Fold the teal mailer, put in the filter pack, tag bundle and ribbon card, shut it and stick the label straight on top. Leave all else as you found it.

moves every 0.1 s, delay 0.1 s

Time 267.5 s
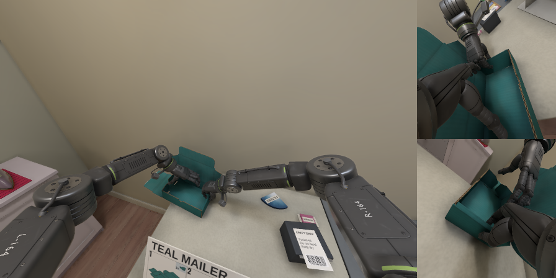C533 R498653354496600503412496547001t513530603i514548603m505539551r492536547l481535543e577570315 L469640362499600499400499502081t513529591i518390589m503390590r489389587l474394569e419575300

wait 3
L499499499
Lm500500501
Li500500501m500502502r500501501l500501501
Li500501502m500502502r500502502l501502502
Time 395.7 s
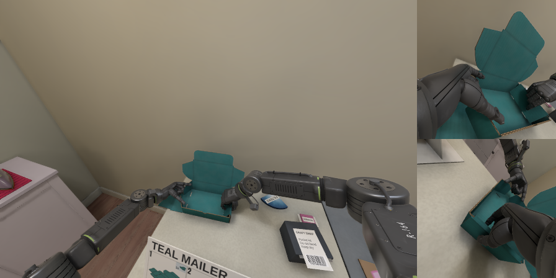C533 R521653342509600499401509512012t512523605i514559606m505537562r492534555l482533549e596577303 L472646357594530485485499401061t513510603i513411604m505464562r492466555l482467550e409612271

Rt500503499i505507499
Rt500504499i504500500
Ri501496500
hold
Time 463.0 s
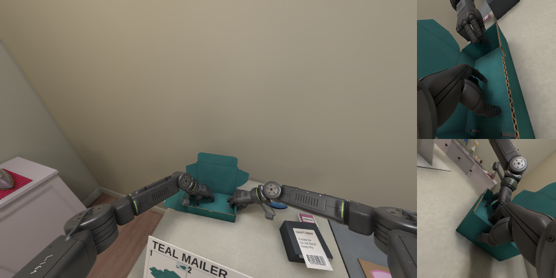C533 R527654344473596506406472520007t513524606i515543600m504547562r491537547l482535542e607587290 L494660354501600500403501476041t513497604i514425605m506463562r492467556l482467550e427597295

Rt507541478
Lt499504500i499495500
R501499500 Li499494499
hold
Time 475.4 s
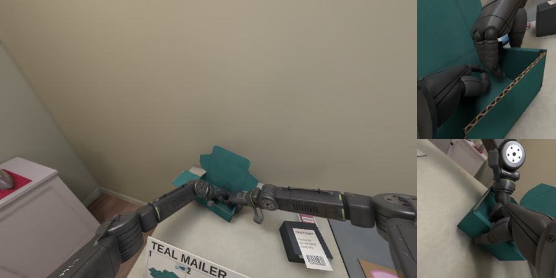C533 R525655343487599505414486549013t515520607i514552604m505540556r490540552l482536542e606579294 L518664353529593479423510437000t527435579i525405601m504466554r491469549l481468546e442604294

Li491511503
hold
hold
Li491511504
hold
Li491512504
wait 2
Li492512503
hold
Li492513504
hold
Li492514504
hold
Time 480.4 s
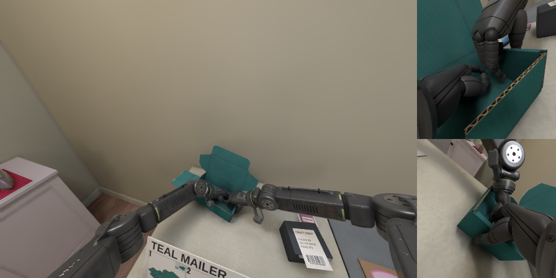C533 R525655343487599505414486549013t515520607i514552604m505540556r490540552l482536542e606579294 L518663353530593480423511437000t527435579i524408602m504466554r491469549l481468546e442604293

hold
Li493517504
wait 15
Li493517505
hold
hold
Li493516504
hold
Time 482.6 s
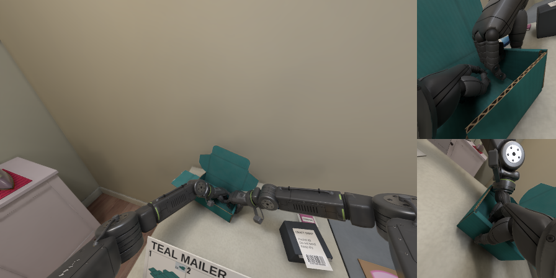C533 R525655343487599505414486549013t515520607i514552604m505540556r490540552l482536542e606579294 L518663353530593480423511437000t527435579i524408603m504466554r491469549l481468546e442604293

hold
hold
hold
hold
Li493515503
hold
hold
Li493516503
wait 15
Li493516504
hold
hold
hold
hold
hold
hold
hold
hold
hold
R499498500498502497500t499527492i500497499l500499501
R499499500495503492500t501538485i502486495m501498499r501498499e494497508
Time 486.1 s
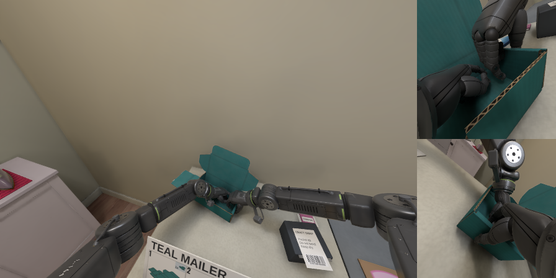C533 R525654343487599505414486549013t515520607i514552604m505540556r490540552l482536542e606579294 L518663353530593480423511437000t527435579i524408602m504466554r491469549l481468546e442604294

R498500500493503488500t503548476i504477489
R497500500493503487500t503547475i503481490 L495505499
R497500500492503487500i502490494r500499499 L491500499
R497500500492503488500m500499499 L486495499
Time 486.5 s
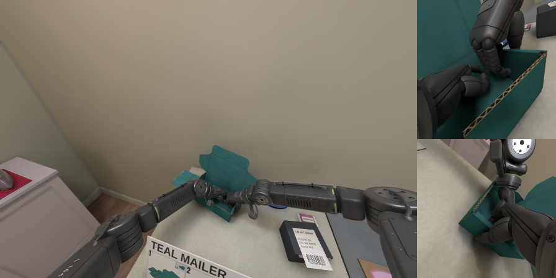C533 R525655343501600497414502552002t516526606i515541599m506540555r491540552l481535543e603578298 L518663354530593480423511437000t527435579i524408602m504466554r491469549l481468546e442604294

R498500500495503491500t502542477i502488493 L482490500
Ri503486493 L481488500
Rt502540478r500499499 L487490500i498508501
Li500503500
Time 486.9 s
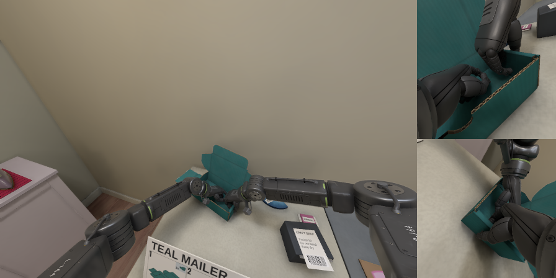C533 R526655343511599491417514553000t516529606i515543600m505540554r491539551l481535543e599577301 L513660353529593480423510437000t527435579i518422606m504466554r491469549l481468546e437603293

Rt500538479i503484491r500499499l500501499 Li505490498
Li506487497
Li505488497
Li503493498
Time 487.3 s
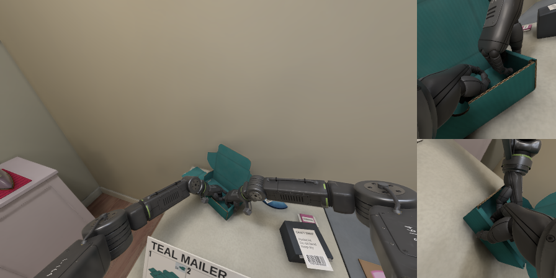C533 R526655343511599491417514554000t517529606i515544600m505540554r491538550l481535542e599577301 L512659354529594479423509436000t527435579i522413603m504466554r491469549l481468546e435602293

L499499498
hold
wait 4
R498499498
Rt499538479i503483490r500499499
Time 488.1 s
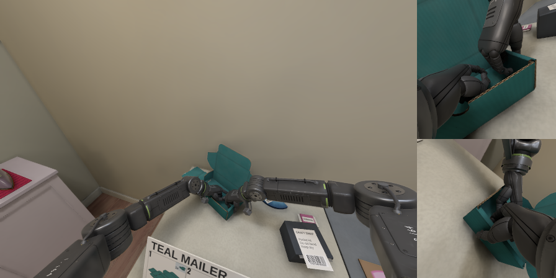C533 R526655343511599491417514554000t517529606i515544600m505540554r491538550l481535542e599577301 L512659353529594479423509436000t527435579i524408602m504466554r491469549l481468546e435602293

hold
R499499499
hold
hold
R500499499500494500500t498538480m500499499r500499499 L499499498
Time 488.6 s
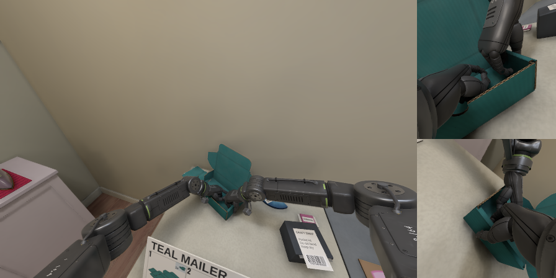C533 R525655343511599491417514554000t517529606i515544600m505540554r491538549l481535542e599577301 L512659353529594479423509436000t527435579i524408602m504466554r491469549l481468546e435602293

R502499498500488500500 L499499497500499500500
R502499498501484500500 L498499496500498500500
R502499498501483500500 L497499496500497500500
R501499499501483500500 L496500497500497500500
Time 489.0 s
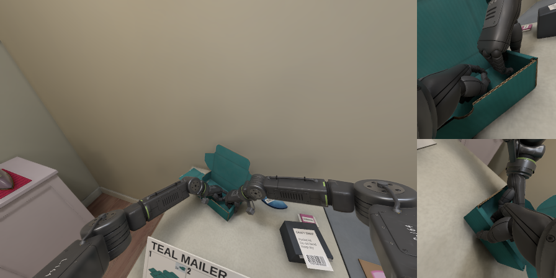C533 R526655342512599493411514542000t517529606i515544600m505540554r491537549l481535542e599577301 L512659353529594480424509435000t527435579i524408602m504466554r491469549l481468546e434602293

R501499499501483500500 L496500497e495497500
R500499500501483500500 L495500498500498500500
R500499500501483500500 L495499498500498500500
R499500501501483500500t497537480i504482490r500500499 L494499498500497500500
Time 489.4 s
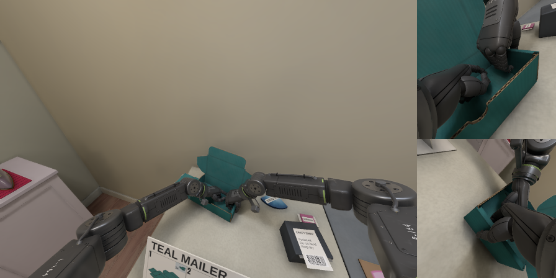C533 R527655343513599496404514524000t517529606i515544600m505540554r491537549l481535542e598577302 L511660352529594480426509433000t527435579i524408602m504466554r491469549l481468546e432602293

R499501500502483500500 L493499498500497500500
R498501500503483500500 L491499498
R497501501503483499500e491502506 L491499498501498500500
R496501501503483499500 L491499498500498500500
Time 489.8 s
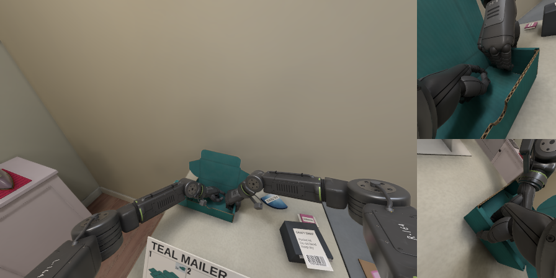C533 R527656343513599501401513504000t517529606i515544600m505540554r491538549l481536542e597578303 L509660352530594481428509431000t527435579i524408602m504466554r491469549l481468546e430601292

R496501501503484499500 L490500498500497500500
R497501500503489500500
L496499498
R499499499t496537480i504481489
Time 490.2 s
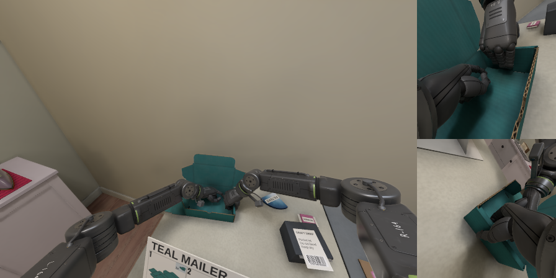C533 R526657344514599506402514488000t517529606i515544600m505540554r491538549l481536542e594579304 L506660352530594482430509429000t527435579i524408602m504466554r491469549l481468546e427602291

hold
hold
hold
R499502499
R500504499
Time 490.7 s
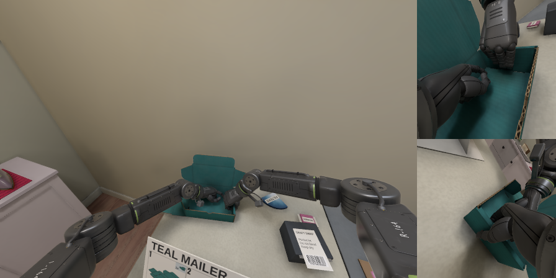C533 R525657344514599507402514487000t517529606i515544600m505540554r491538549l481536542e594579304 L506660352530594482430509429000t527435579i524408602m504466554r491469549l481468546e427601291

R500507499
R500508499500500499500
R499510499499500494500
R500512499498500490500t495538480m500498499r500499499
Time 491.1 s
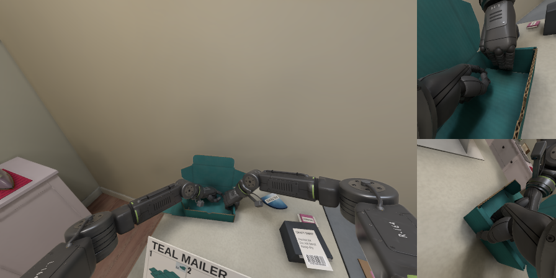C533 R525657345514599507402514488000t517529606i515543600m505540554r491538548l481536542e594580305 L506660352530594482430509429000t527435579i524408602m504466554r491469549l481468546e427602292

R500512499498500490500t502540477i503487494
R501511499
hold
hold
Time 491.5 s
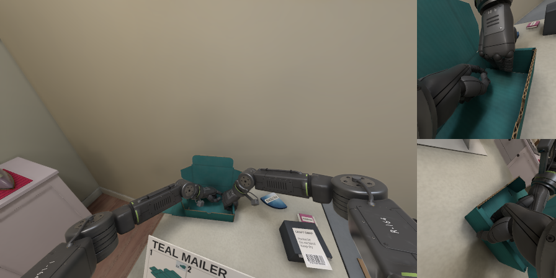C533 R525658346523597505404523487000t517530605i514544600m505539552r491537548l481536542e590579308 L506660353530594482430509429000t527435579i524408602m504466554r491469549l481468546e427602293

R501508499499505503500 L506504501501500498500
R501506499498510506500 L511508502503500497500
R501504499497514508500e509504493 L516511502504500496500
R500503500497515509500e509503493 L517510501504499496500
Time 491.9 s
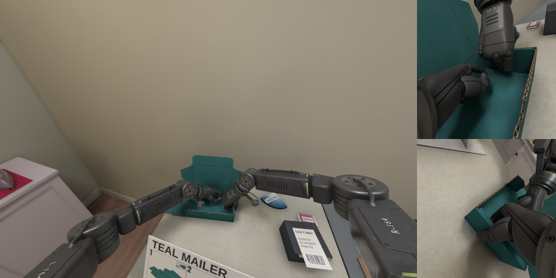C533 R525658345520598503402520493000t517529605i515544600m505539552r491537547l481536542e592579307 L508661353532593484430512429000t527435579i524408602m504466554r491469549l481468546e430604292

R500503500498511507500 L514507500
L511505499
Rt502539478i503484492 L507505499
L504507499
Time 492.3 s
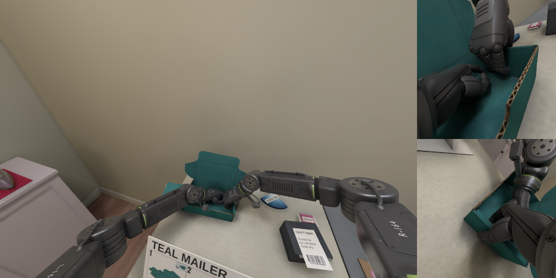C533 R525658345514599500401514504000t516530605i514545600m505539552r491537548l481536542e594579305 L513664353535593487431516429000t527435579i524408602m504466554r491469549l481468546e433605291

hold
hold
Li499500500
hold
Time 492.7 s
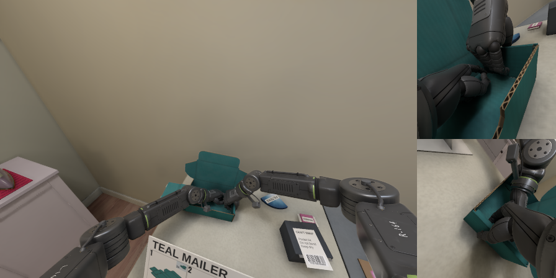C533 R525658345514599500401514504000t516530605i515545600m505539553r491537548l481536542e594579305 L514665353536593488432517429000t527435579i525407602m504466554r491469549l481468546e434606291

Lr501499500
Rt501531485i502488494m500499500
R500501499t500511497i501496499m500500501 Li498501500
R499499499t500499500i500501500m500500501r500500501
Rt500499500m500500501r500500501
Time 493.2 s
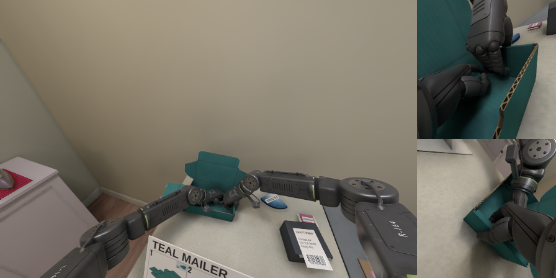C533 R525658345514599500401514504001t516528606i515545601m505539553r491538548l481536542e594579305 L514665353536592488432517429000t527435579i525407601m504466554r492468549l481468546e434606291

Rt500499499i500502500m500500499r500500499
Ri500503500m500500499r500500499 Li498500501
Rt500496499i499508502m500499501r500499501l500499501
Rt498489499i498514504m500497504r500498502l501498502 Li498502501
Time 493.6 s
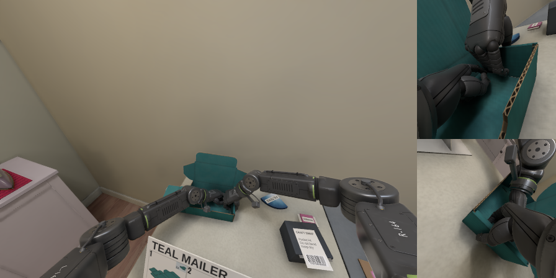C533 R525658345513599499401513504006t516524605i515548601m505539553r491538548l481536542e594579305 L514665353536592488432517429000t527435579i525407601m504466554r492468549l481468546e434606290

Rt497489499i498513504m500499505r501496505l501498505
Rt497493499m500499507r501498505l501499503 Li497503501
Rt498500500i499502501r501497507
Rm500500504r500498506l500500503 Li497503502
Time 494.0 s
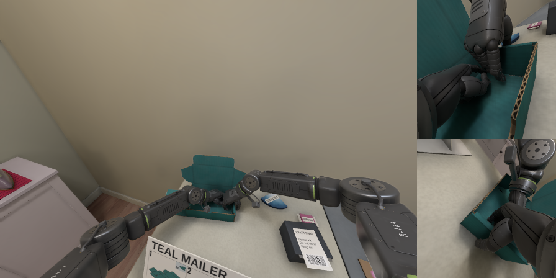C533 R525657345513599499401513504022t513514604i513562605m505537560r492535553l482533546e594579305 L514665353536593487431517429000t527435579i525407601m504466554r492468549l481468546e434606290

Rt500503500r500499505
Li497504502
R500499500l500500502 Li497502501
R500494500500501501500r500499502 L499504499
R500487500500502502500 L499505499
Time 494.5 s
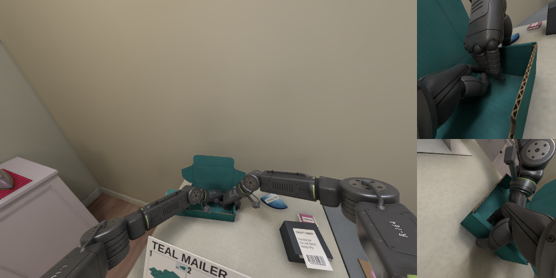C533 R525657345513599499401513504019t513517604i512562605m505537562r492533558l482533549e594579305 L514665353536593488431517429000t527435579i525407602m504466554r492468549l481468546e434606291

R503479499500506506500r499500500 L499505499r499501500
R508474498501510511500r500500498 L499505499
R513481497501509515500r500501497
R515490497502506516500r500501497
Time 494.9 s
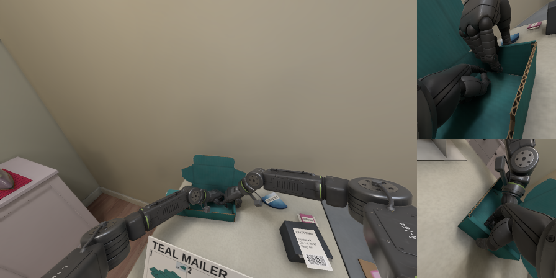C533 R526652345508600499401508510019t513517604i512562605m505537562r491533559l482533550e598577302 L514665353536592488431518429000t527435579i525405602m504466554r492469549l481468546e435607290

R512499498502502512500
Li496504501
hold
Li496505501
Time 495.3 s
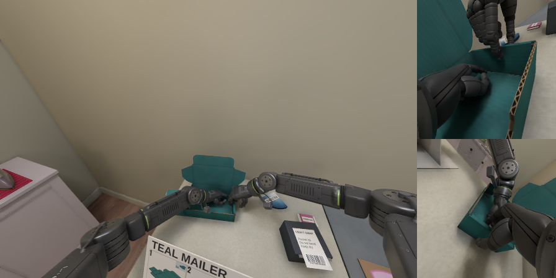C533 R529649344492600500401493515019t513517604i512562605m505537562r492534556l482533550e605579296 L514666353536592488431518429000t527435579i525405601m504466554r491469549l481468546e434607290

Li495507502
hold
R500505499 Li495506502
R500510498
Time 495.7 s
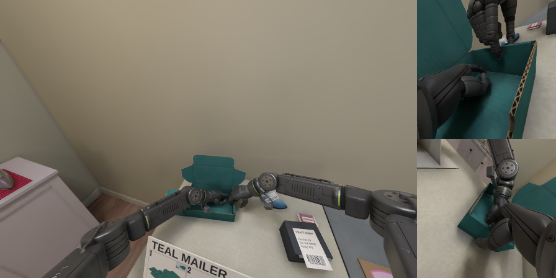C533 R529650344492600501401492515019t513517604i512562605m505537562r492534556l482533550e605579296 L514666353536592488431518429000t527435579i525406601m504466554r491469549l481468546e434607290

R500513498 Li496507502
R500512499
R500512500
R500514499 Li495508503
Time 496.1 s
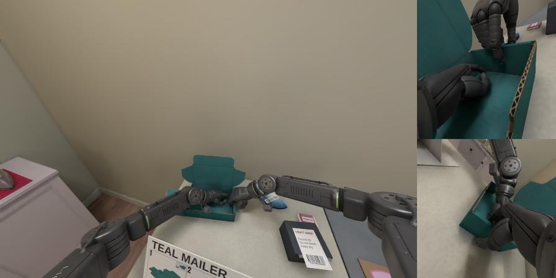C533 R529652345492600501401491515019t513517604i512562605m506537560r492534556l482533550e604581296 L514666353536592488431518429000t527435579i524405600m504466554r491469549l481468546e435607291

R501515499
hold
Rm499500504 Li496509504
R502512499m499500505
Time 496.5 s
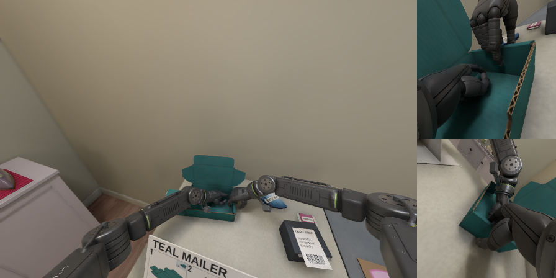C533 R529653346491600502402491515019t513517604i512561605m505538558r492534556l482533550e604582297 L514666354536592488431518429000t527435579i524405601m504466554r491469549l481468546e435607292

Li496510504
Rm500500506 Li496512504
Rm500500507 Li496512504
R502510499t500497500i500503500 Li496513504
R501498499498500498500t500492500i500508500m500500508e499494504
R500483500497500497500t500487500i500513500 Li496513504
R498464503497500495500t500486500i500514500m500499508 Li496513504
R497450505498500494500m500499503 Li496513504
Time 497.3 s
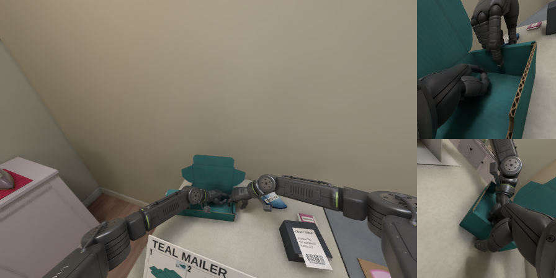C533 R529651345492600501401492515030t513510604i512569606m505537564r492534556l482533550e604579297 L514665354537592488432518429000t527435579i525407602m504466554r491469549l481468546e435607291

R498458503m500499498
Rm500500496
Rm500500496
hold
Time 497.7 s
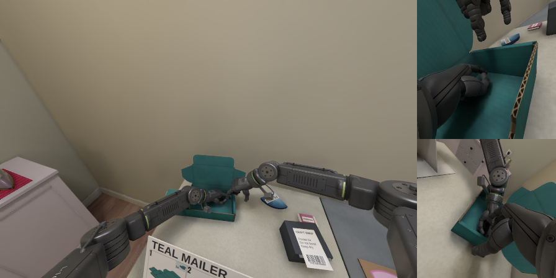C533 R529638346497600500401498515044t513500604i512579605m505536564r492534556l482533550e605573297 L514665353537592488432518429000t527435579i525407602m504466554r491469549l481468546e434607290

Rm500500499 Li495512504
R499500499
hold
Rt500505500i500496500 L495499498499501503500i495513503
L489487497500501504500
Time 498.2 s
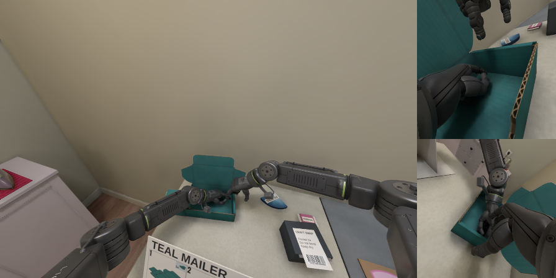C533 R529638346497600499401498515044t513500604i512578605m505536562r492534556l482533550e605573297 L514665353537592488432518429000t527435579i524408602m504466554r491469549l481468546e434607290

Rt500505500i500496500 L479473495502503507500
Rt500504500i500496500 L468459493506505510500i497509502
Rt500504500i500496500 L458453493509508511500i502496499e453467505
Rt500504500i500496500 L450456494510510511500i504492498
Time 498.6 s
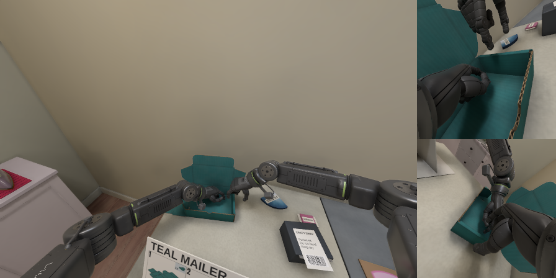C533 R529638345497600499401498515035t513506604i512573605m505536562r492534556l482533550e605572297 L507656351529595491428515433000t527435579i520420605m504466554r491469549l481468546e426602291

R498504501500503500500t500504500i500496500 L444464497510511510500i504491498
R496512506500507499500t500504500i500495500 L440472499510512508500i502492498
R495518508500509499500t500504500i500495500 L437476500509513507500
R496520506t500504500i500495500 L435477500509514506500
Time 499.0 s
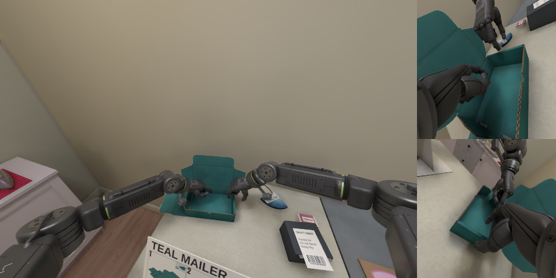C533 R528640347498600499402498519028t513511604i512567605m505536562r492534556l482533550e605573297 L488644351517599500418514444000t527435579i524409603m504466554r491469549l481468546e410592289

R498518502t500504500i500495500e493506505 L446481500507512505500
R499518499t500504500i500494500 L466488499505508503500
R500517499t500504500i500494500
R500517499t500504500i500494500
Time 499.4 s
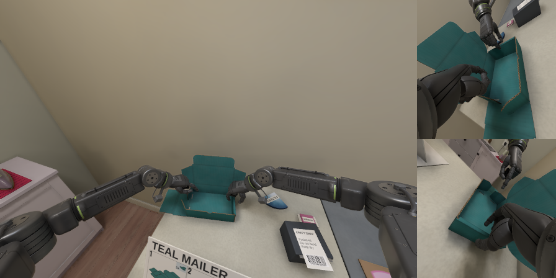C533 R528647348498600499403498523020t513516604i513561606m505536562r492534556l482533550e603575299 L472639351513599506411514456000t527435579i524408602m504466554r491469549l481468546e399588283

R500514499t500504500i500494500
Rt500504500i500494500
Rt500504500i501494500
Rt500504500i501494500
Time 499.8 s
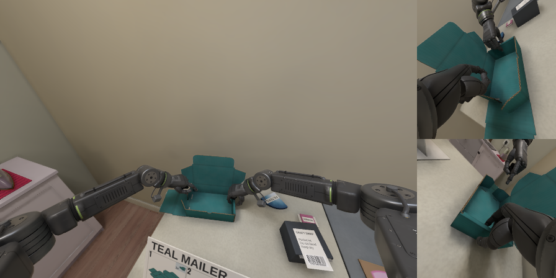C533 R527651348498600499403498523012t513520604i513554606m505536562r492534556l482533550e602578299 L471639351512599506411514456000t527435579i524408602m504466554r491469549l481468546e399588283

Rt500504500i501494500
Rt500504500i500494500
Rt500505500i500499499
Rt500505500i500500499
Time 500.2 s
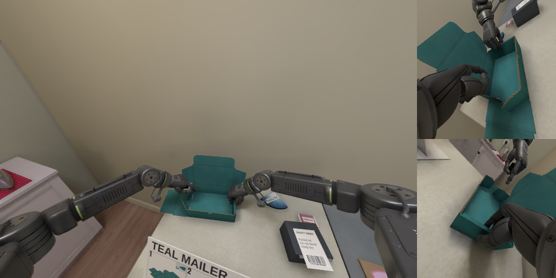C533 R527651348498600499403498523004t513525605i514547606m505536562r492534556l482533550e602578299 L471639351512599506411514456000t527435579i524408602m504466554r491469549l481468546e399588283

Rt500503500
Rt501512496i503485495m500500499r500500499l500500499
Rt502524489i505472486m500500497r500500497l500500498
Rt504532482i506465478l501500498
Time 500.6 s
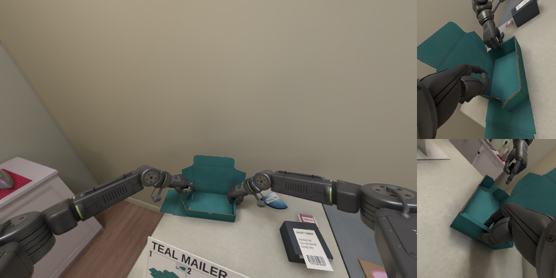C533 R527651348498600499403498523000t513529604i516546605m505536562r492534555l482533550e602578299 L471639351512599506411514456000t527435579i524408602m504466554r491469549l481468546e399588283

Rt504532482m500500497r500500497l501500498
Rt505533482m500500497l501500498
R498500499500498499500r500500498 L493500492500498500500
R495500500501494499500m500500497r500500498l500500498 L480501481500496500500
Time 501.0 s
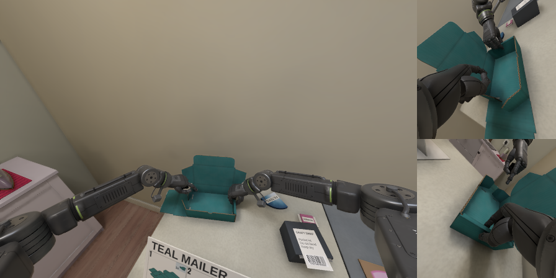C533 R527651348498600499403498523000t512529604i514544605m505536558r492534552l482533547e602578299 L471639351512599506411514456000t527435579i524408602m504466554r491469549l481468546e399588283

R492499501501491500500 L468501468500493500500e469493471
R490499501501489500500t506533482m500500497r500500498l500500498 L463502461500492500500e463488463
R490499501500489500500 L463502457500491500500e464488459
R490499500500488500500 L465502455500492500500
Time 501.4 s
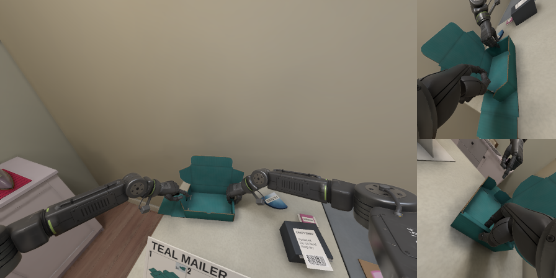C533 R525651348499600500401499513000t513528604i514544605m505537555r492533550l482533545e600579300 L461639341511599508415514449000t527435579i524408602m504466554r491469549l481468546e390585274

R490499501500489500500m500501499r500501498l500501498 L468502453499492500500
R489499501500488500500 L470502452499492500500
R491499501500491500500 L476502460499493500500
L486501475
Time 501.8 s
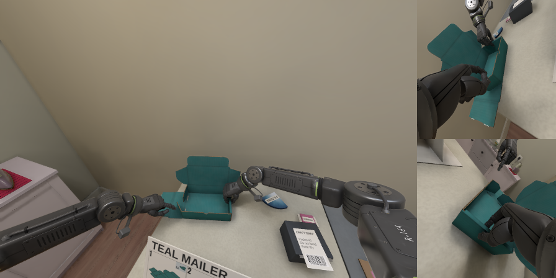C533 R522651349499600499400499500000t514528604i514544605m505537553r492534548l482534543e596580303 L451640326510599509420514441000t527435579i524408602m504466554r491469549l481468546e379581258

L495501489
R500500499500499500500r500501499l500501500
R501500499 L501500499
hold
